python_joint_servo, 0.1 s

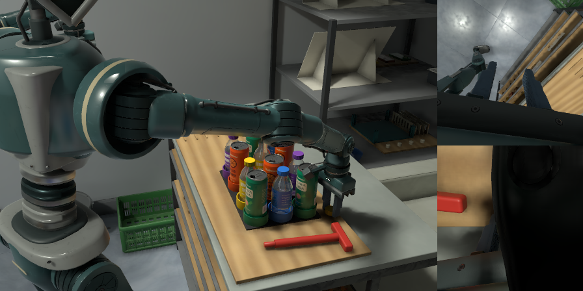R joints 76 31 -120 35 -64 59 21, 577 -390 30, 0 0 -100, 36 93 0, 30. L joints 112 87 -97 112 -83 103 -78, 357 430 335, 0 0 -100, 97 -24 0, 41. Torso joints 467. Base. Camera -385 -810 763, 67 58 -46, 65 -76 -2
right.servo_j([1.323, 0.538, -2.098, 0.606, -1.125, 1.030, 0.369])
right.gripper.move(0.030)
left.servo_j([1.947, 1.518, -1.693, 1.952, -1.457, 1.799, -1.366])
left.gripper.move(0.041)
torso.move(0.467)
base.move(0.000, 0.000, 0.000)

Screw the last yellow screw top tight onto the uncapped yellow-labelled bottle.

right.servo_j([1.475, 0.633, -2.128, 0.818, -1.179, 1.077, 0.444])
right.gripper.move(0.026)
